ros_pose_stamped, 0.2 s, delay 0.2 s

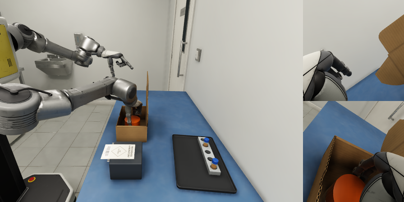R 705 -2 57, 0 0 -100, 34 94 0, 72, tips 11 7 134, 27 95 135, 6 95 135, -11 46 60. L 632 217 261, 42 0 -91, -91 0 -42, 73, tips 9 10 133, 17 -112 134, 7 -47 80, -11 -43 71. Base. Camera 750 -716 480, 6 91 -40, 100 -5 4
right_pose: {position: {x: 0.7052, y: -0.0017, z: 0.0566}, orientation: {x: 0.170, y: 0.985, z: -0.001, w: 0.002}}
right_gripper: {position: 0.0716}
right_thumb: {thumb_x: 0.0115, thumb_y: 0.0073, thumb_z: 0.1341}
right_index: {index_x: 0.0272, index_y: 0.0953, index_z: 0.1352}
right_middle: {middle_x: 0.0061, middle_y: 0.0948, middle_z: 0.1349}
right_ring: {ring_x: -0.0107, ring_y: 0.0462, ring_z: 0.0600}
left_pose: {position: {x: 0.6321, y: 0.2169, z: 0.2607}, orientation: {x: -0.691, y: 0.690, z: -0.153, w: 0.153}}
left_gripper: {position: 0.0734}
left_thumb: {thumb_x: 0.0087, thumb_y: 0.0103, thumb_z: 0.1329}
left_index: {index_x: 0.0167, index_y: -0.1116, index_z: 0.1345}
left_middle: {middle_x: 0.0070, middle_y: -0.0471, middle_z: 0.0797}
left_ring: {ring_x: -0.0108, ring_y: -0.0433, ring_z: 0.0711}
base: {forward: 0.0000, left: 0.0000, turn_left: 0.000}

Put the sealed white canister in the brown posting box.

right_pose: {position: {x: 0.7054, y: -0.0018, z: 0.0562}, orientation: {x: 0.161, y: 0.987, z: -0.001, w: 0.002}}
right_gripper: {position: 0.0753}
right_thumb: {thumb_x: 0.0112, thumb_y: 0.0046, thumb_z: 0.1340}
right_index: {index_x: 0.0277, index_y: 0.0975, index_z: 0.1351}
right_middle: {middle_x: 0.0058, middle_y: 0.0971, middle_z: 0.1350}
right_ring: {ring_x: -0.0106, ring_y: 0.0460, ring_z: 0.0602}
left_pose: {position: {x: 0.6322, y: 0.2168, z: 0.2607}, orientation: {x: -0.691, y: 0.690, z: -0.153, w: 0.153}}
left_gripper: {position: 0.0737}
left_thumb: {thumb_x: 0.0091, thumb_y: 0.0104, thumb_z: 0.1326}
left_index: {index_x: 0.0167, index_y: -0.1118, index_z: 0.1344}
left_middle: {middle_x: 0.0070, middle_y: -0.0470, middle_z: 0.0793}
left_ring: {ring_x: -0.0108, ring_y: -0.0430, ring_z: 0.0708}
base: {forward: -0.0001, left: 0.0000, turn_left: 0.000}
